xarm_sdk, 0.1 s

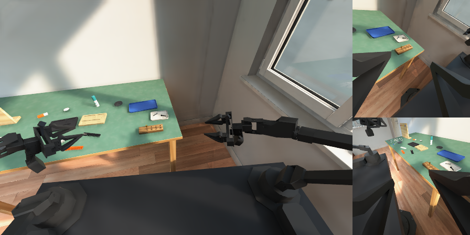R 251 -176 262, 30 90 -32, 95 -28 12, 58. L 245 350 300, 62 -67 -41, -70 -71 9, 66. Camera -126 -7 710, 71 -6 -70, -9 -100 0
right.set_servo_cartesian([251.3, -175.9, 262.4, 159.7, -70.3, 92.8])
right.set_gripper_position(747)
left.set_servo_cartesian([244.6, 350.2, 299.8, 167.2, -65.1, -32.9])
left.set_gripper_position(850)

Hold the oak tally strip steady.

right.set_servo_cartesian([280.2, -159.7, 252.0, 131.6, -58.5, 125.4])
right.set_gripper_position(618)
left.set_servo_cartesian([272.8, 338.8, 279.3, 170.2, -61.7, -39.9])
